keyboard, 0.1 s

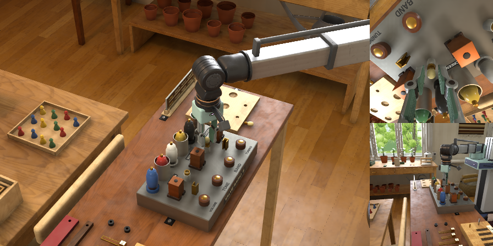R 50 1104 1216, 0 100 1, -88 0 -48, 24. Base. Camera 1204, -1 65 76, 100 1 0

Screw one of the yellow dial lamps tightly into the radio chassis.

> r1 q3 x24
